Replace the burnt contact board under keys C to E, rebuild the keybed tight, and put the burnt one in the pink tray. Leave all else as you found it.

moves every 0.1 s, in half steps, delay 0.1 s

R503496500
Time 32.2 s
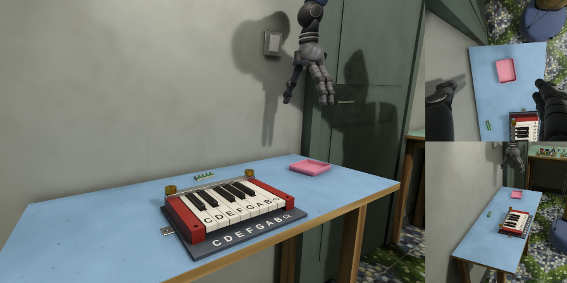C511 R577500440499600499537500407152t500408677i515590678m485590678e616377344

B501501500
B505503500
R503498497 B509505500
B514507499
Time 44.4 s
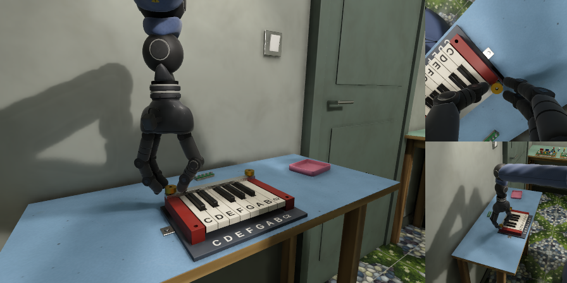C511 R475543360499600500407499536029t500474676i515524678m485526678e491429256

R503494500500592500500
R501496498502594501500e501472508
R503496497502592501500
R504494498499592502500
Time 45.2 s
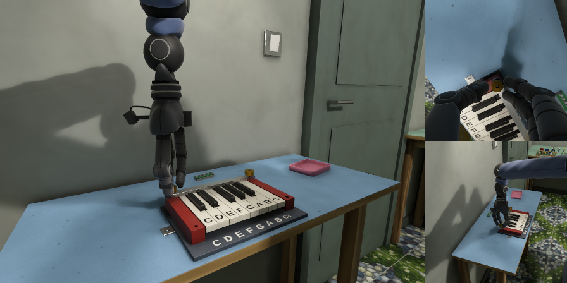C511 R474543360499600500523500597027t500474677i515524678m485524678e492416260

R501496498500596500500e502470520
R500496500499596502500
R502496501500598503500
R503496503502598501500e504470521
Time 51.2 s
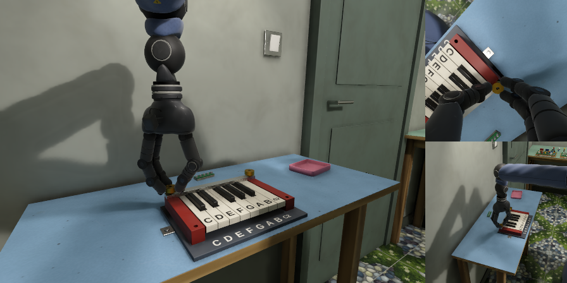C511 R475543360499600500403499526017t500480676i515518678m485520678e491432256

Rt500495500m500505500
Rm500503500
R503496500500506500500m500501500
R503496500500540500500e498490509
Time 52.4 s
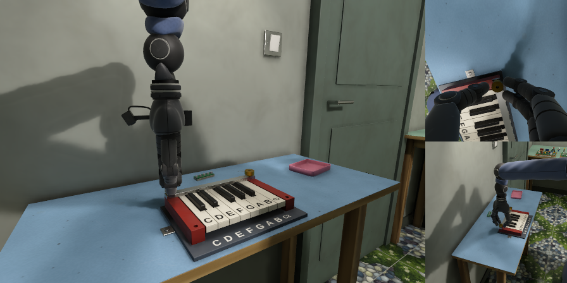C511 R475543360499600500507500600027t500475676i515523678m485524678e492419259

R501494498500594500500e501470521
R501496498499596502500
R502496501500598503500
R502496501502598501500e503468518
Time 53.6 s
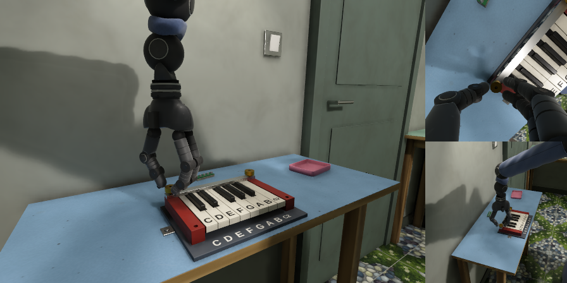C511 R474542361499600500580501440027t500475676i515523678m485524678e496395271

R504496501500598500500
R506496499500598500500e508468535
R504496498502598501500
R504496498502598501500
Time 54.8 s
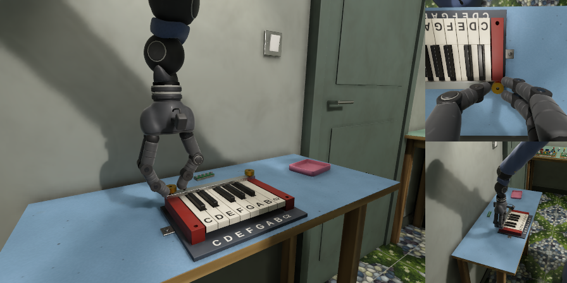C511 R475543360499600500403499474018t500479676i515518678m485520678e504372293

Rt500504500i500499499m500495500
Rt500504499i500496498m500497499
R503498500500496500500t500509496i500492496m500494497
R503498500500466500500t500510496i500490497m500493497
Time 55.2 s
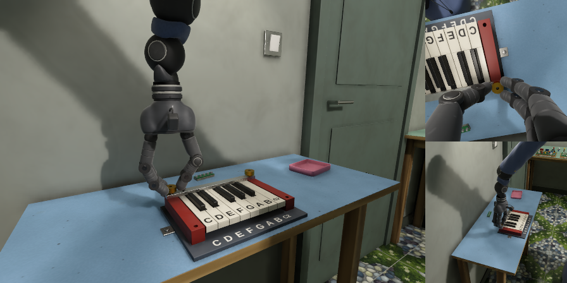C511 R475543360499600500403499475015t500481677i515517678m485519678e504372293

R503496500501428498500t500511496i500489497m500492497
R501494498501408498500i500489497m500491497
R501496498500402500500t500512495i500489496m500490497
R501496498500402500500t500514494i500488495m500489496
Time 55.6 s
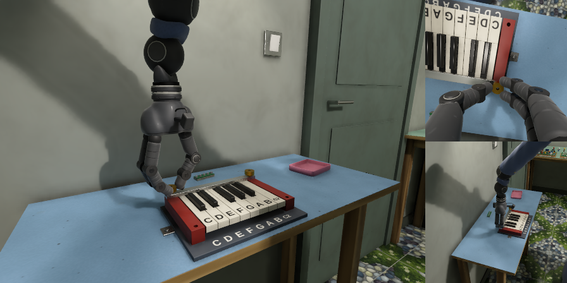C511 R475543361499600500437500422013t500481676i515515678m485517677e501379285

R501494498500402500500t500515494e483538476
R501496498500404500500
R501496498500404500500i500489496
R503494497500402500500
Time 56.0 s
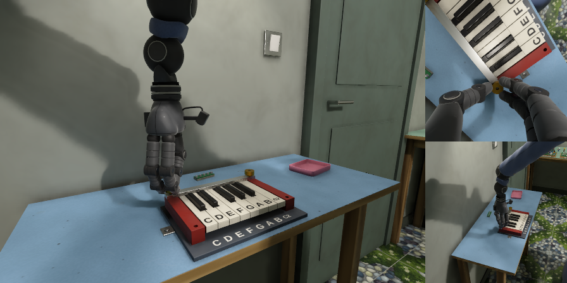C511 R474543361499600500507500400012t500481676i515515678m485517677e498387277

R503494497500402500500
R503494497500402500500e487542481
R504496495500402500500
R504494495500404500500
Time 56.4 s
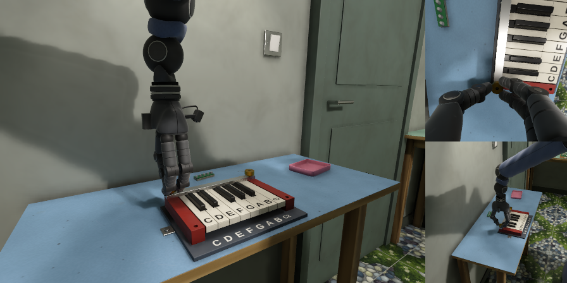C511 R474543361498600500567501426012t500481676i515515678m485517677e495396271

R504494495500404497500e489540486
R504496495500402497500
R504494495500404500500
R507494495500404500500
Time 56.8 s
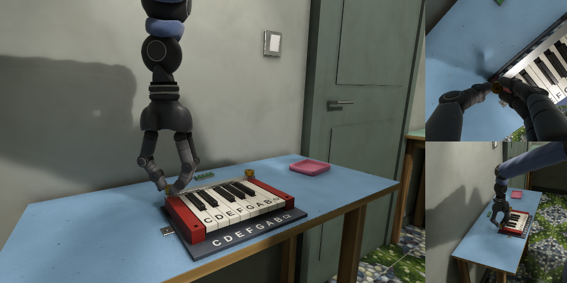C511 R474543361499600501600501491012t500481676i515514678m485516677e494404265

R507494495498402499500e492536491
R505496497498402499500e492536494
R505494497500404500500
R507494495501402498500
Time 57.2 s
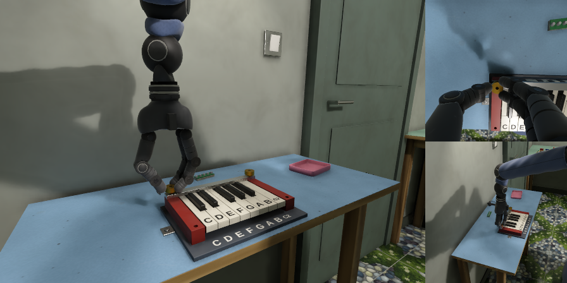C511 R474543360498600500573501568012t500481676i515515678m485516677e493412261

R505494497500402497500e493538496
R507494498498404499500
R507496498500406500500
R507496498501408498500e496534499
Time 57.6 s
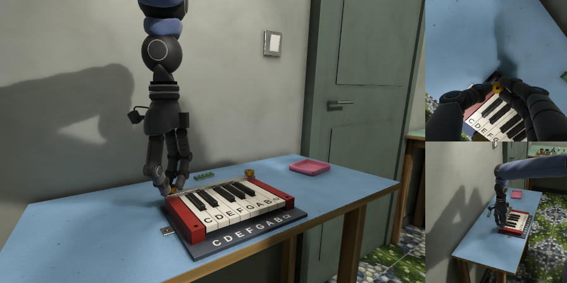C511 R474543360499600500507500600012t500482676i515515678m485517677e492420258

R506494499501408498500
R506496499500408500500
R504494501500408500500
R504494501498406499500t500511495i500490496m500492497e495530503
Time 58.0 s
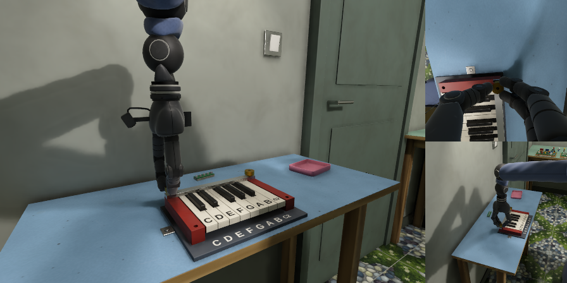C511 R475543360498600500448499585012t500482676i515515678m485517678e492427256

R504496501501406498500t500504498i500496499m500497499
R503496500501408498500t500499500i500501500m500501500
R503494500500432500500t500498500i500502500m500502500e496522507
R503496500500470500500t500497500i500503500m500503500
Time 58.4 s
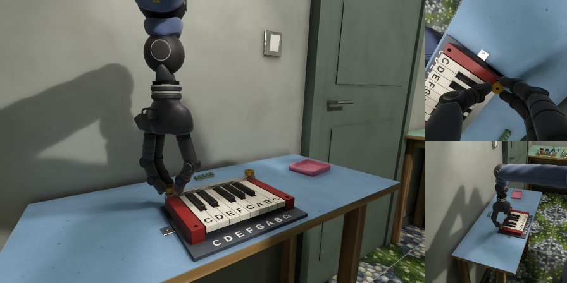C511 R475543360499600500405499532015t500480676i515517679m485518678e491432256

Rt500496500i500504500m500504500
Rt500495500i500508499m500506500
Rt500497500i500506499
Rt500498500m500502500
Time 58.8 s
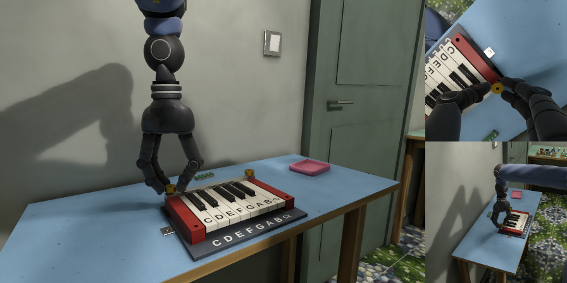C511 R475543360499600500403499526024t500476676i515522678m485523678e491432255

R501496498500526500500i500501500
R501494498499564502500e498480512
R501494498499586502500
R503494500500592500500
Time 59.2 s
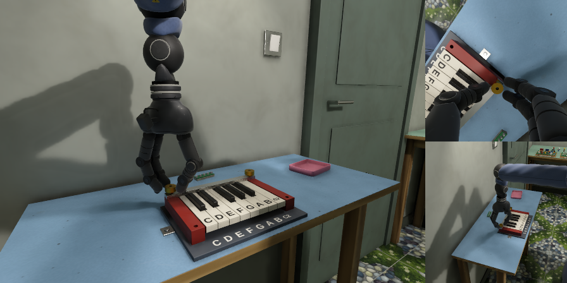C511 R475543360499600500416499555027t500475676i515524678m485524678e491428257

R501496498500592500500e500474510
R501496498500594503500
R503494500502594501500
R501494498500594500500e500474516
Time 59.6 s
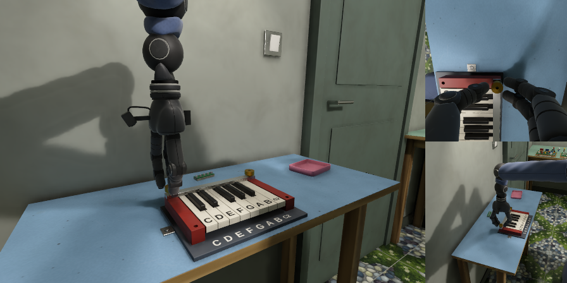C511 R475543360499600500473500596027t500475676i515524678m485524678e492422258

R501494498500592500500
R501496498500594503500
R501496498502596501500e502470520
R501496498500596500500
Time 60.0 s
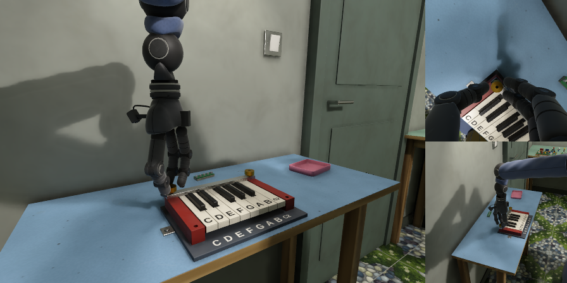C511 R474543360499600500544500590027t500475676i515524678m485524678e492414261

R500494500499598502500
R502496501502596501500
R503496500502598501500e504468521
R503496500500598500500
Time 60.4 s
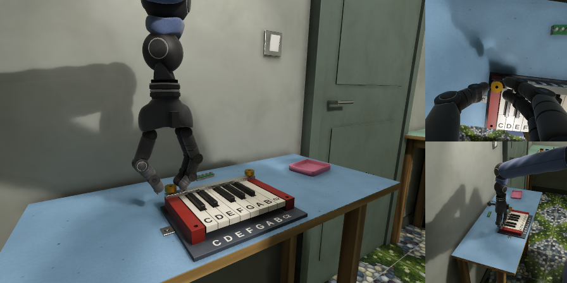C511 R474542360499600500593501537027t500475676i515524678m485524678e493407264

R502494501500598500500
R503498500502596501500
R503496500502596501500e506468528
R503496500499596502500
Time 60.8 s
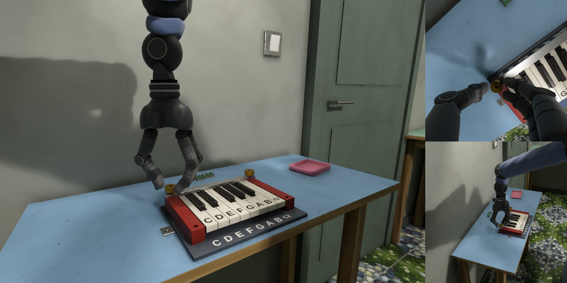C511 R474542361499600500589501455027t500475676i515524678m485524678e495399269

R503494500500598503500
R504496501500598500500
R506496499500598500500e506470533
R504498498500598500500
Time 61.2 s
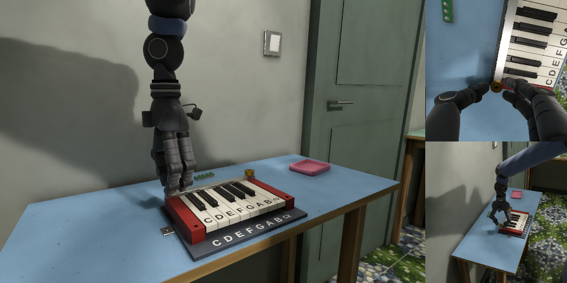C511 R474542361499600500534500406027t500475676i515524678m485524678e497390275

R504496498500596500500e509468536
R503496500500596500500
R504498498502598501500
R504498498502598501500
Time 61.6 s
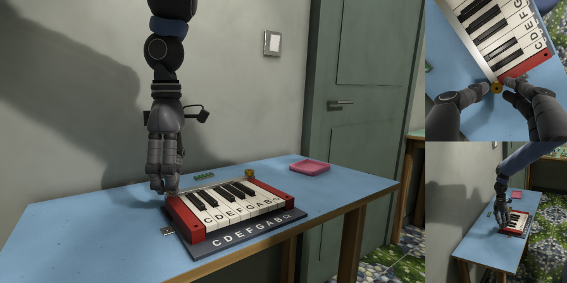C511 R475542361499600500461500408027t500475676i515524678m485524678e500382281

R503498497499598502500e511470547
R501500498499598502500t500505500i500496500m500496500
R503500500500596500500
R504500498500578500500i500496500m500496500
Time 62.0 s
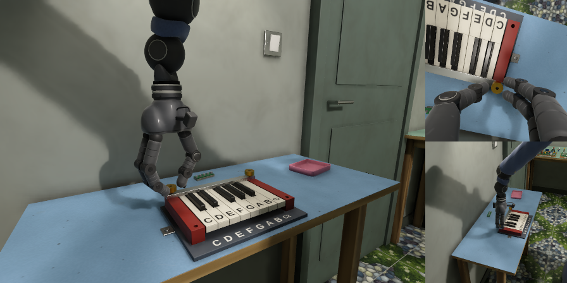C511 R475543361499600500409499459022t500478676i515522678m485522678e503375290

R503496497502540501500t500505500i500496500m500496500
R503496497t500505500i500496500m500496500
R501496498500500500500t500499500i500501500m500495500
Rt500505498i500497499m500497499
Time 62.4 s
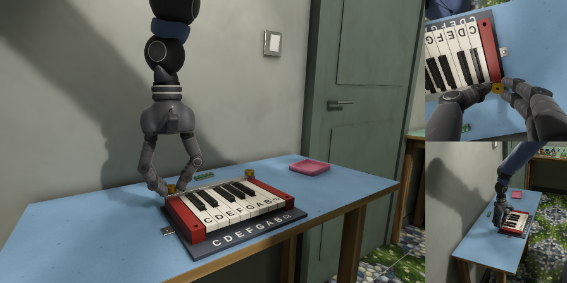C511 R475543360499600500403499476017t500480677i515520678m485519678e504373291

Rt500511495i500493497m500493497
R503496500500480500500t500512495i500491497m500493497
R503496500500442500500i500493498e487524487
R501494498500414500500t500512495i500491497m500491497
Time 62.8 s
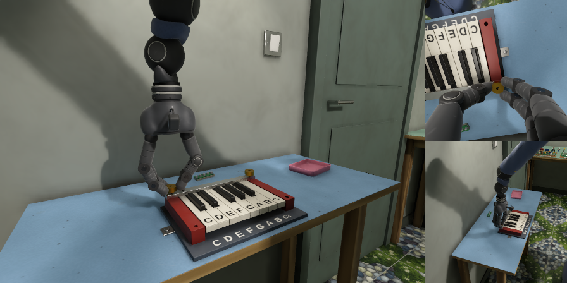C511 R475543361499600500407499464014t500482676i515518677m485518678e503375290

R501494498500404500500t500513495i500490497m500490496
R501494498500402500500t500514495m500489496
R501494498500402500500m500490496
R501494496501402498500t500514494e483542473
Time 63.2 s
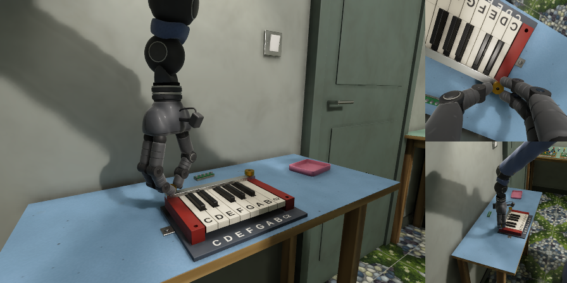C511 R474543361499600500455499411013t500482676i515517677m485517677e499383281

R503494497501402498500
R503494497500404500500
R504494495500402500500
R504494495500402500500
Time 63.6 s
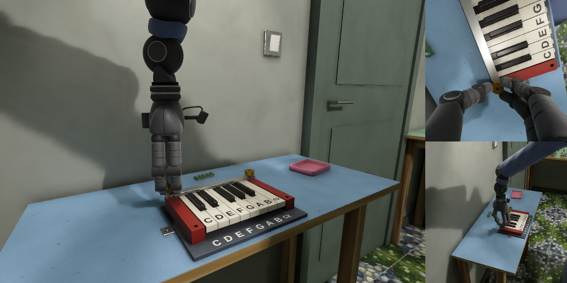C511 R474543361499600500527501404013t500482676i515516677m485517677e497391274

R504494495500402500500e487542484
R504494495498404499500
R505494497500402497500
R505494497501402498500e490542484
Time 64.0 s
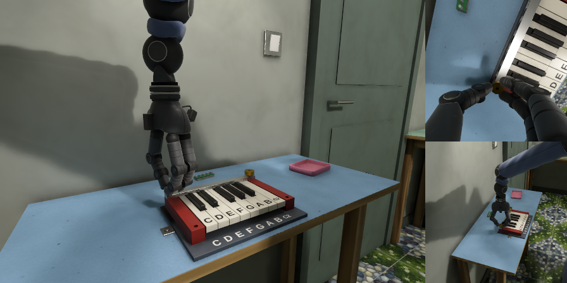C511 R474543361499600500586501449013t500481676i515516677m485516677e494400268

R505494494500404500500
R507494495500404500500
R505494497500402500500
R505494497498402499500e491540495
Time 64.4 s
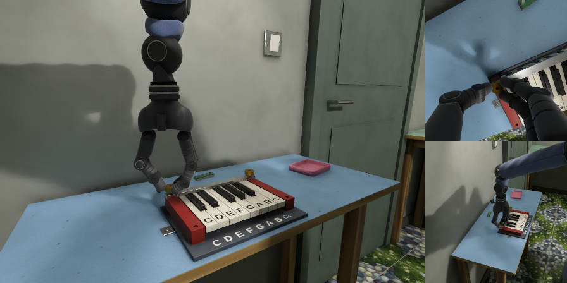C511 R474543360498600501598501521012t500481676i515516677m485516677e493408263

R507494498500404497500
R507494498501402498500
R507494498500402500500e494536495
R506494499500404500500
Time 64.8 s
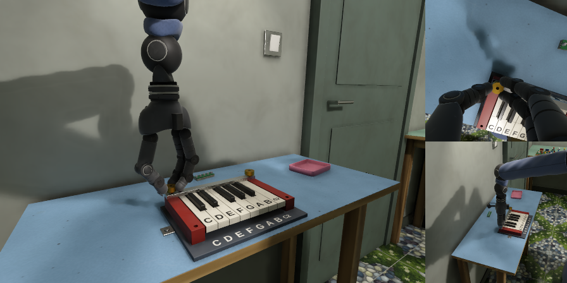C511 R474543360499600501549500587012t500482676i515517677m485516677e492416260

R506494499500406500500
R506494499501408498500e495534496
R504494501500408497500
R504494501498406499500
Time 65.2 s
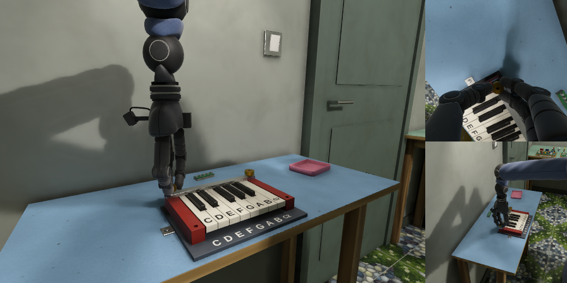C511 R475543360499600500479499598012t500482676i515517678m485517677e492423258

R504494501500408500500
R504494501500408500500e496532502
R503494500500408500500t500507497i500496498m500495498
R503494500500406500500t500499500i500499500m500499500e497526500
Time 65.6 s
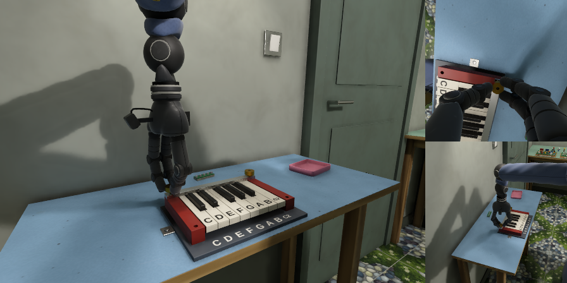C511 R475543360499600500420499560013t500482676i515517677m485517677e491430256

R503494500501418498500t500499500i500502500m500502500
R501494498500454500500t500497500i500503500m500503500
R501496498500486500500t500497500i500504500m500504500
Rt500497500i500504500m500504500
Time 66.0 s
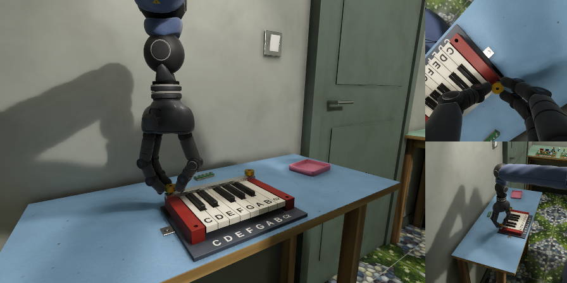C511 R475543360499600500403499525019t500478676i515519678m485520678e491433256

hold
R503496500500512500500t500498500i500503500m500502500
R503496497500548500500t500498500
R503496497499580502500m500501500e498478512
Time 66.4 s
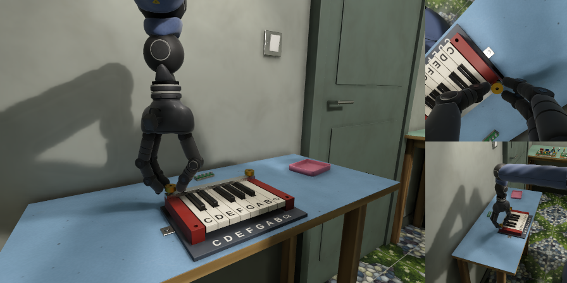C511 R475543360499600500409499541025t500476676i515523678m485523678e491432256

R501494498500592503500
R503494500502594501500
R504496498500594500500e500472513
R501496498499594502500m500501500
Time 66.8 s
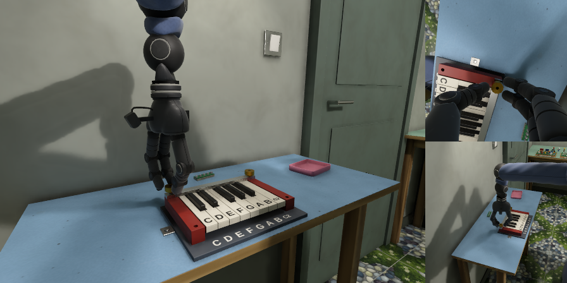C511 R475543360499600500458499591026t500475676i515524678m485523678e492425257

R500496500499594502500
R501496498500594500500
R503494500502592501500e501472514
R501494498502594501500
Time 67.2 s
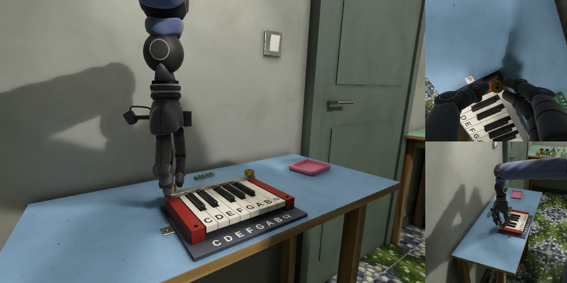C511 R475543360499600500528500596027t500475676i515524678m485524678e492418260

R501494498500596500500
R501498498500598500500e501472521
R502496501502598501500
R502496501502596501500
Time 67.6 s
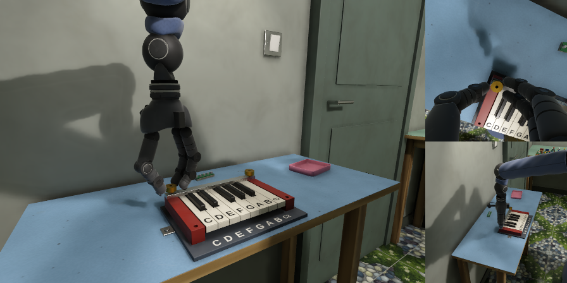C511 R474543360499600500581501559027t500475676i515524678m485524678e493410262

R502496501500598503500e503470525
R503496500499598502500
R503494500500596500500
R503496500500598500500e504470527
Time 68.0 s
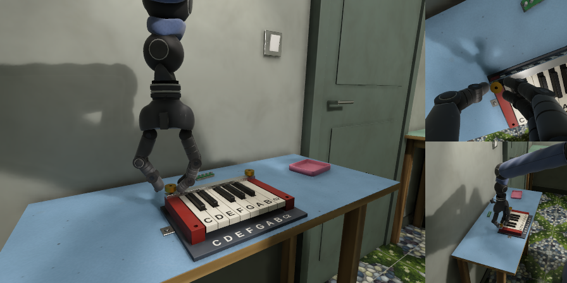C511 R474543361499600500599501488027t500475676i515524678m485524678e494403267

R503496500502598501500
R503496500502596501500e506466531
R503496500500596500500
R503496500500596500500
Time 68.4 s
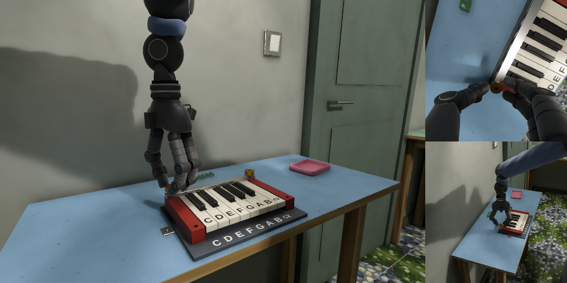C511 R474542361499600500557501418027t500475676i515524678m485524678e496393272

R504498498500596500500
R504496498502596501500
R506496499502598501500e511464540
R504496498499598502500
